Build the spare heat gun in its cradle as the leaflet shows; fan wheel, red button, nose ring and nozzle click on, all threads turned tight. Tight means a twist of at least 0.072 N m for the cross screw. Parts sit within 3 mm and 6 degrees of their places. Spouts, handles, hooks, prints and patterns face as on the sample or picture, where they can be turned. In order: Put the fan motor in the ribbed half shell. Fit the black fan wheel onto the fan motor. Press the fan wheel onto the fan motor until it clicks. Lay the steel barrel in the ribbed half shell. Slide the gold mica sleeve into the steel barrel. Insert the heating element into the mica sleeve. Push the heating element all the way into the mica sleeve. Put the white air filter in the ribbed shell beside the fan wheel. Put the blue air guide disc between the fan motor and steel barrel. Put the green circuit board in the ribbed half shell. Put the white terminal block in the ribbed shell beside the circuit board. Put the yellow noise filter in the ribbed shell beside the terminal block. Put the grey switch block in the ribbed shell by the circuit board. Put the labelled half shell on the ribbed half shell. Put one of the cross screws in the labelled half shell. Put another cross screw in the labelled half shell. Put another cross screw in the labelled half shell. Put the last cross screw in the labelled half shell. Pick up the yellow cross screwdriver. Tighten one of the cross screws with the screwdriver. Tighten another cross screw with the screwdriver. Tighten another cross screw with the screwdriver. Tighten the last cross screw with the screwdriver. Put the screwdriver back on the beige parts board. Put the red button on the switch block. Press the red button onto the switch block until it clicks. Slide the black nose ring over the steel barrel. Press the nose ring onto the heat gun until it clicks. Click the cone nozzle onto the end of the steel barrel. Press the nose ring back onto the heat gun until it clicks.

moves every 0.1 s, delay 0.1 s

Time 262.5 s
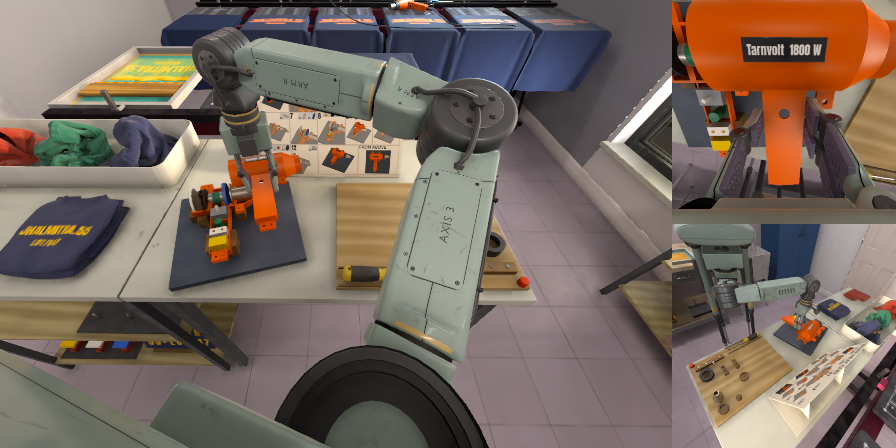C550 R458599363500600499597500525043e540546325 E520550

R491501497501500499500
R483501495
R475501492501499498500
R469502491501499497500
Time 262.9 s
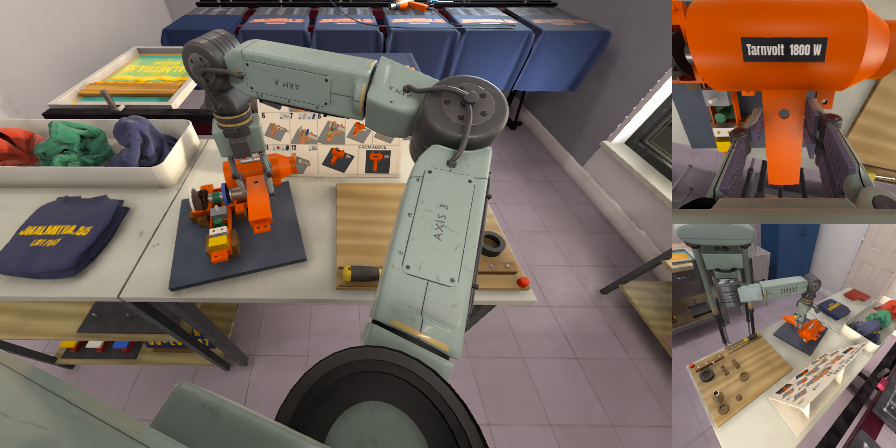C550 R454599362501600500597499525043e537545326 E520550

R465502490501500497500
R464502490501500498500
R465503489502500498500
R472506491502500498500
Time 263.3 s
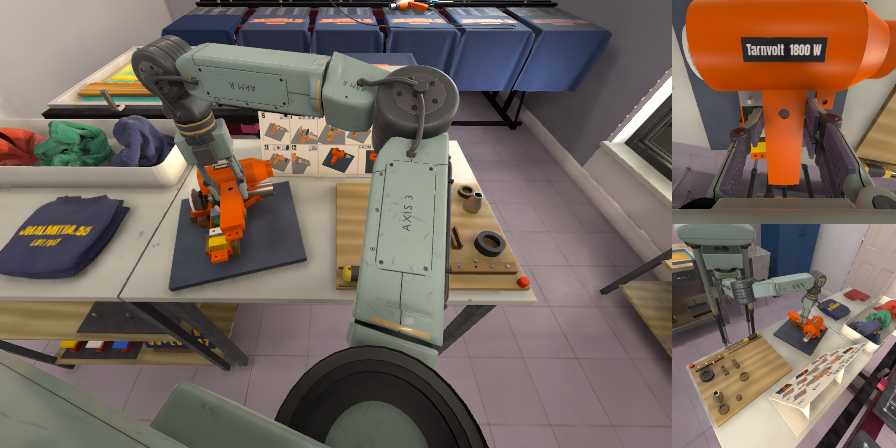C550 R440600358506600501596494526043e523544330 E520550

R479507494501500497500
R488510497501500497500
R494511498501500497500
R498512499501500497500
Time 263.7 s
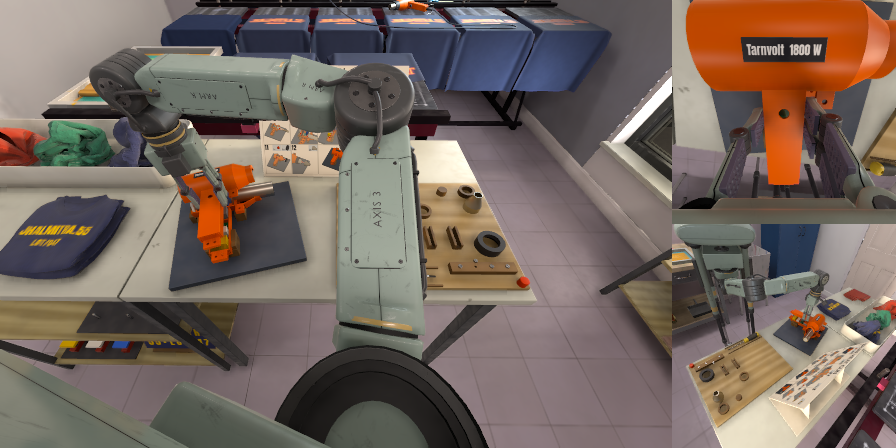C550 R430603355510599503596489526043e512544331 E520550

R499511500501500497500
R500509500
R500506500
R500505500
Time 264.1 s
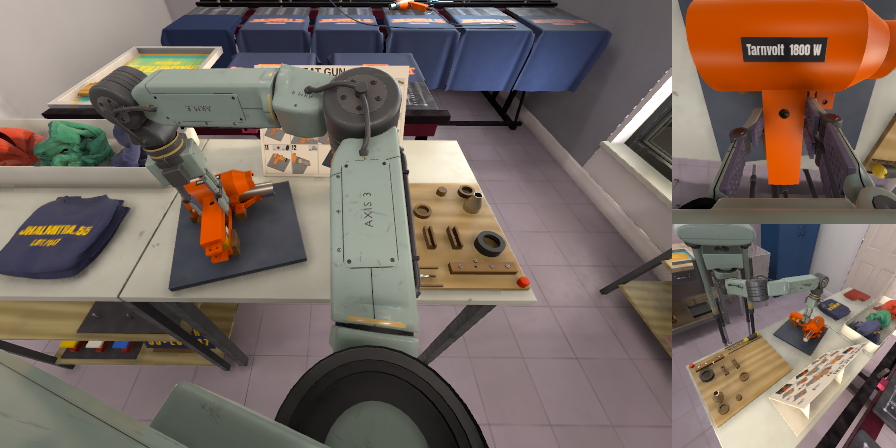C550 R430608354514599504596485525043e509545332 E520550

R501504500
hold
R502501501
R502500501
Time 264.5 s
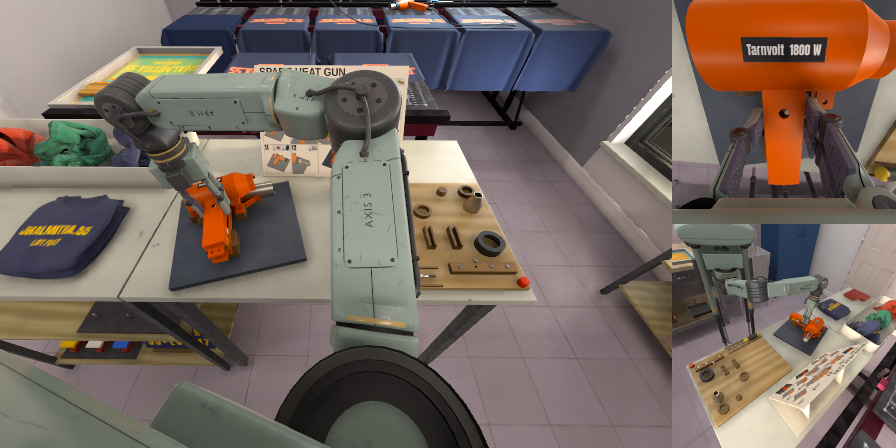C550 R430610354514599504596485525043e510546332 E520550

R502500501499500502500
R502500500499500504500
R502501500499500506500
R501501500499500506500
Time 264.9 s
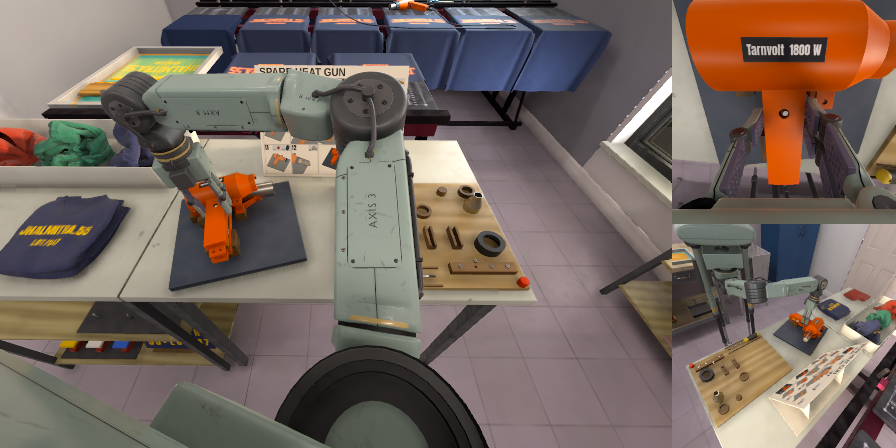C550 R431610355511599503596489525043e512547332 E520550

R501501501498500506500
R501501500498499505500
R501500500499500503500
hold
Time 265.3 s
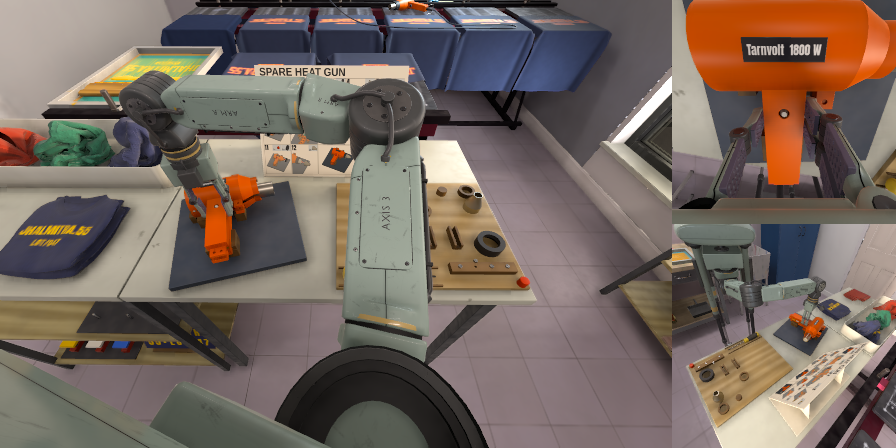C550 R431610355502600501597498526043e518549332 E520550

R500500500
hold
hold
R500501500500500501500
hold
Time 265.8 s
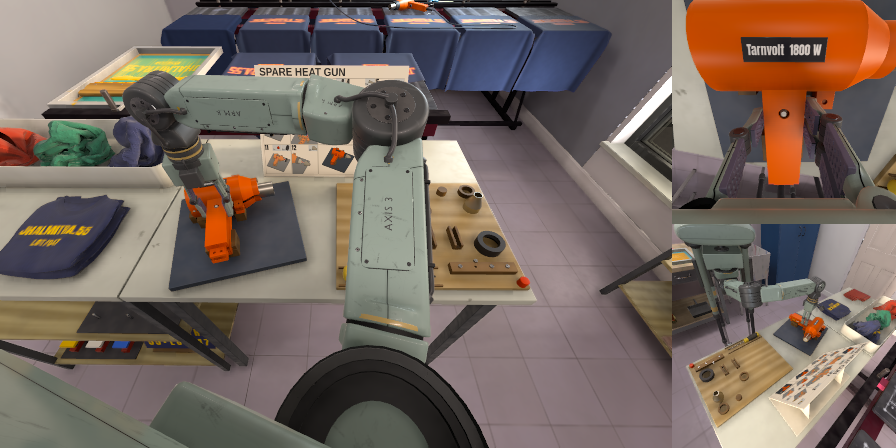C550 R431611355501600501597499526043e518549332 E520550

R499502500
R499504500
R499504500
R500504500
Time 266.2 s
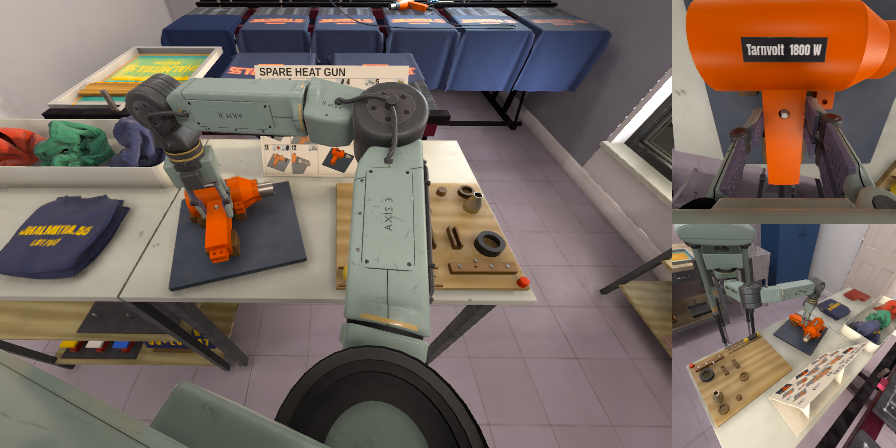C550 R431612355501600500597499526043e519550332 E520550

R500503500
R500502500
hold
hold
R500502500501500499513
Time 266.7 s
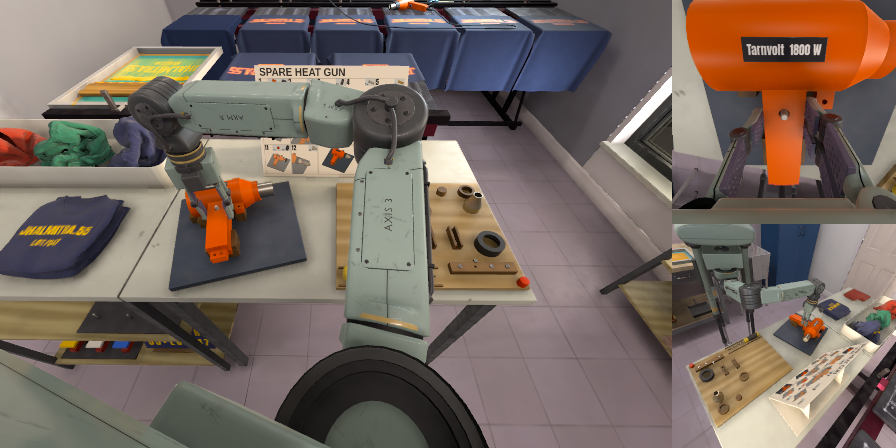C550 R431613355500600500597500526043e519551333 E520550

hold
hold
hold
hold
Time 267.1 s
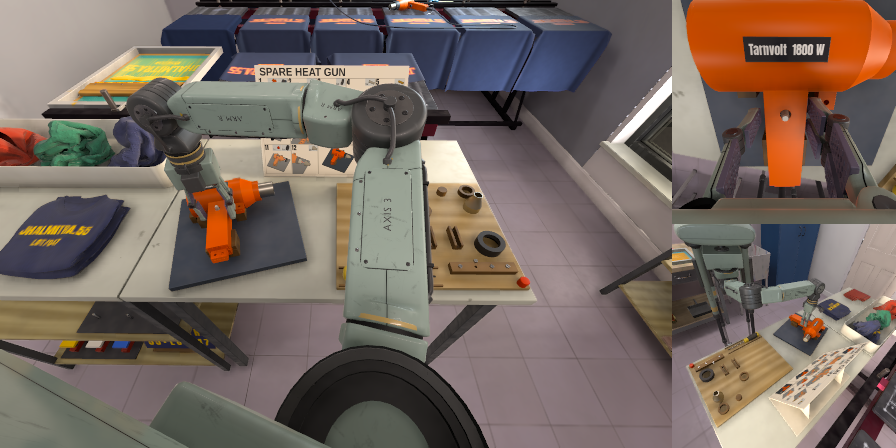C550 R431613355501600501597499526053e518550333 E520550

hold
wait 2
R500496500
R501491500
R502483500
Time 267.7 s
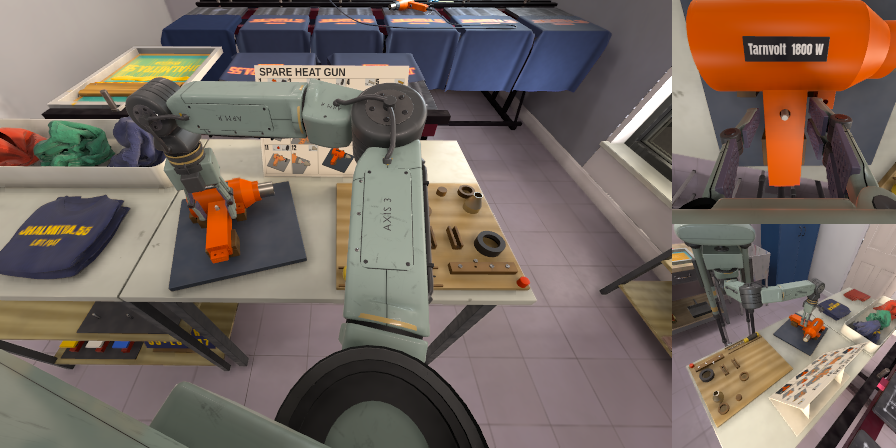C550 R431612355501600501597498526056e518550333 E520550

R506479499
R517481497500501500500
R531487494500502500461
R547495491499504500500e546498488
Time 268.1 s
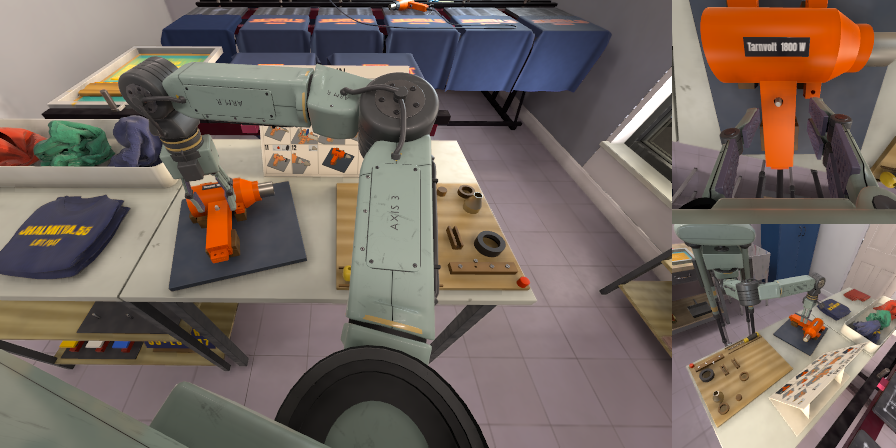C550 R435605354501600501597499525056e522546331 E520550

R559502489499505500500e556502483
R565507489500505500500
R568508488500506500500
R568507487499506500500
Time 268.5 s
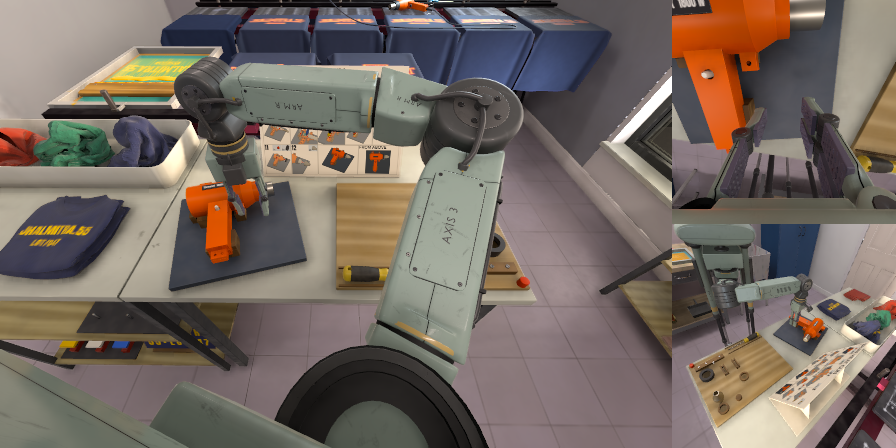C550 R458605350501600501598499519035e545546323 E520550

R568508487499505500500
R567508488499505500500
R567508488499505499500e548512453
R568508487499506499500e544514449
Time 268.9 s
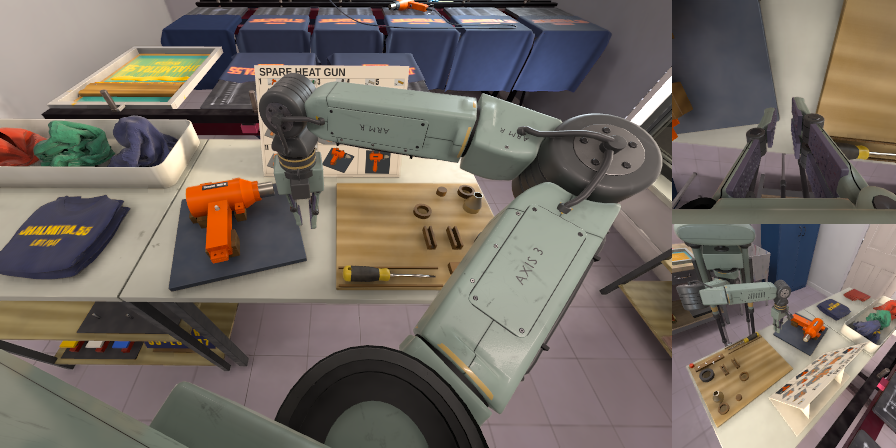C550 R488608344500600501599500510017e570548305 E520550

R569508487499506500500
R567507488499505500500
R566508488500505499500
R567508488500506499500
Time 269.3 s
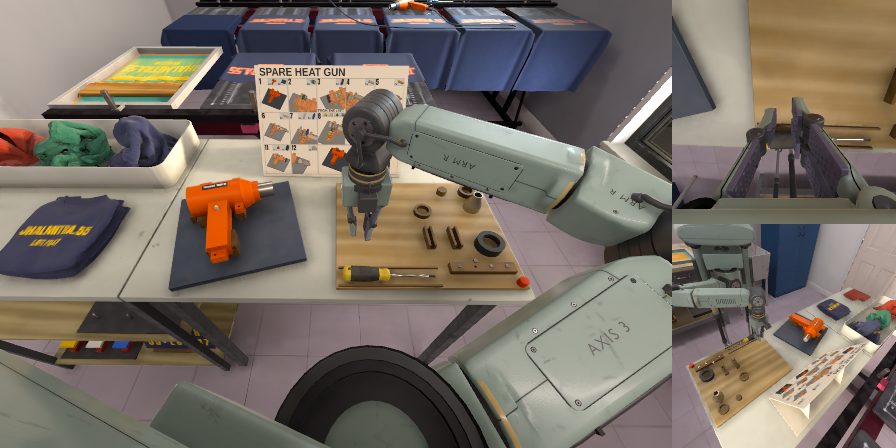C550 R517611339500600501600500502017e587554281 E520550

R569508488499506499500
R566507488499505499500
R567508488500505499500e508515453
R564507488500505500500
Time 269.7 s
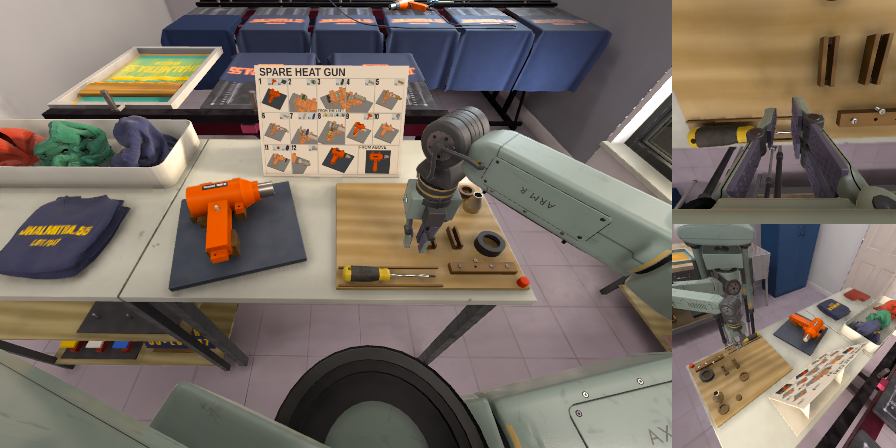C550 R546614333500600500600500494017e595560257 E520550

R558507490500505500500
R547505492500504499500
R536504494500503499500
R525503496
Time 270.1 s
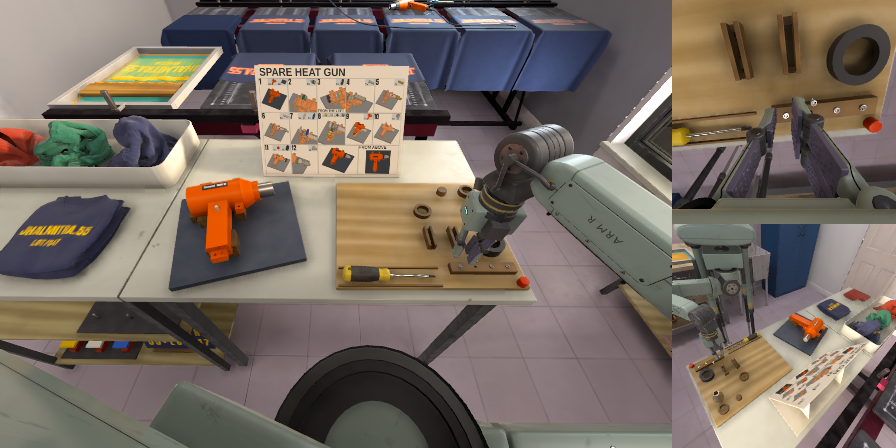C550 R569617329499600500599501487017e596565241 E520550

R514502498500501499500
R506501499
R502500500
hold
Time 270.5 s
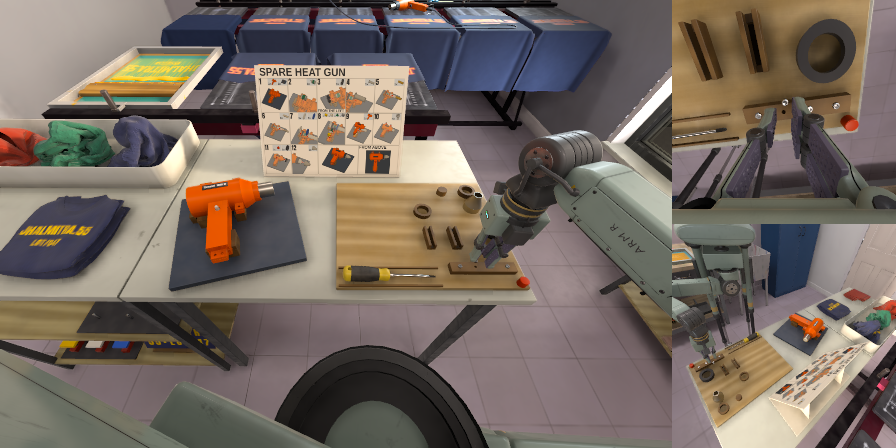C550 R579618327500600500599500485017e596566238 E520550

hold
R500508501
R500516502499500500500
R499514501
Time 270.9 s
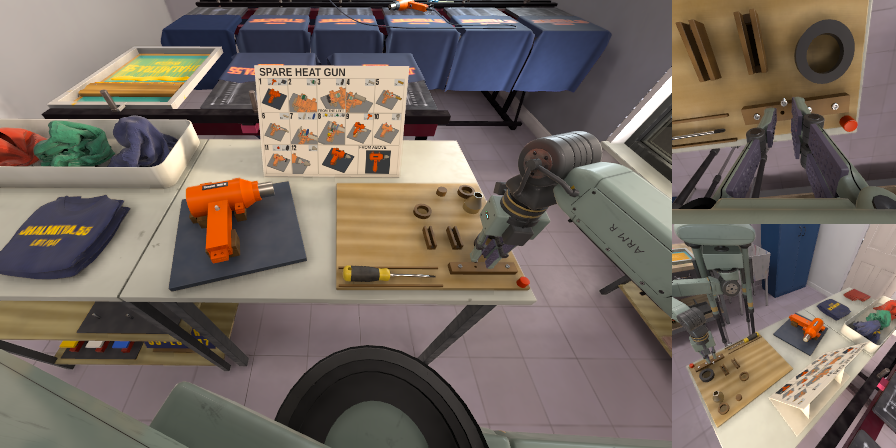C550 R579619328500600500599500485018e596566239 E520550

R500508500
hold
R500501500
hold
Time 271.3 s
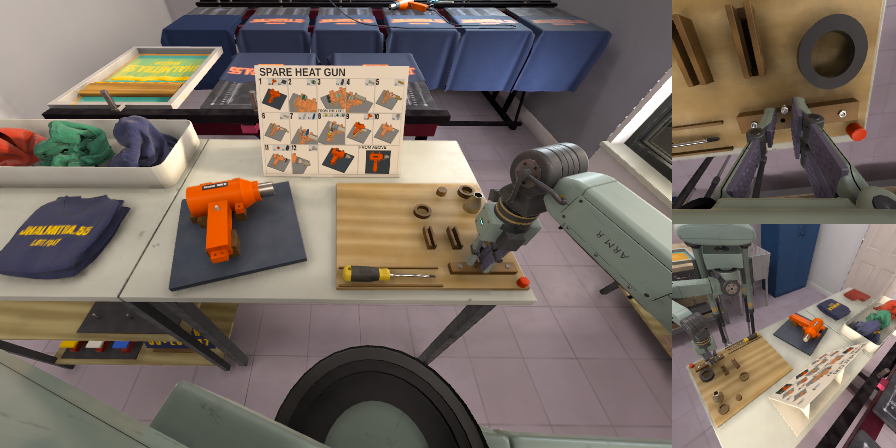C550 R579624328500600500599500485017e596568239 E520550

R500501500500500500490
hold
hold
R500500500
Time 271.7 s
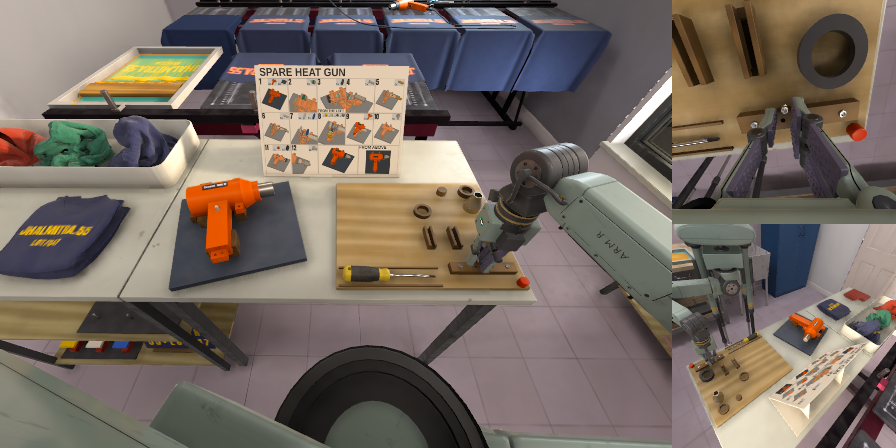C550 R579624328500600500599500485013e596568239 E520550

hold
hold
R500497500
R500492500
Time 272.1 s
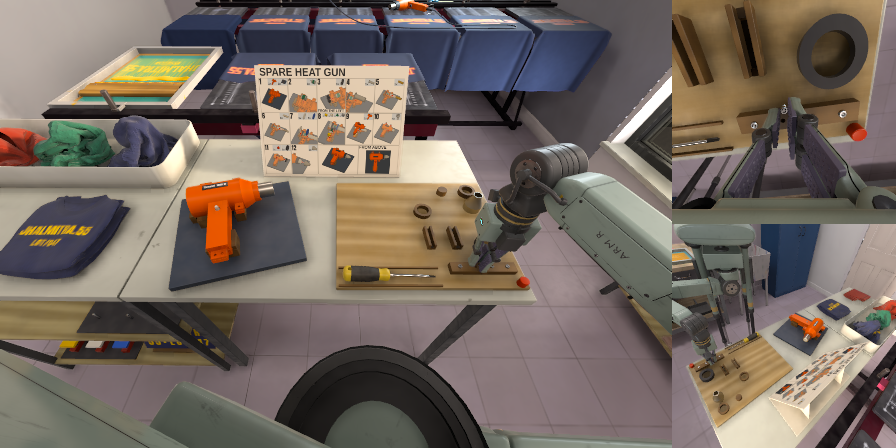C550 R579624328500600500599500485008e596568239 E520550

R498486500
R494482500
R482483499501501501500
R469485499
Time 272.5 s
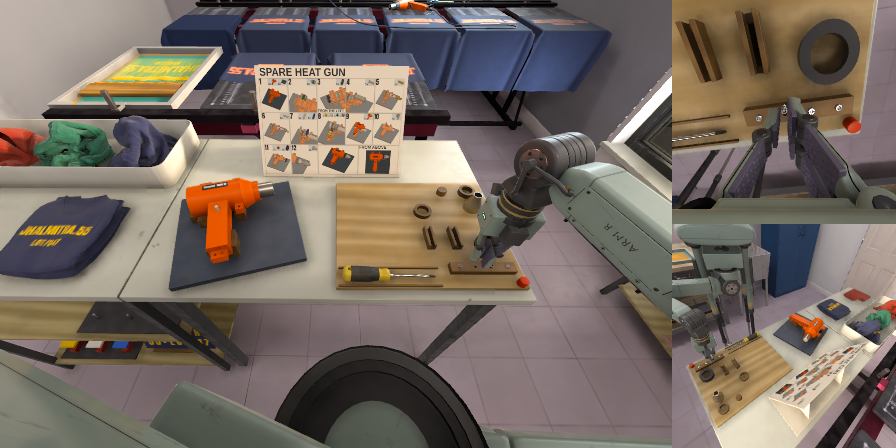C550 R578618328500600500599500485008e596565239 E520550

R455489499501501500500
R444493499502501500500
R437495499502501501500e500494521
R435496498502501502500e498493528
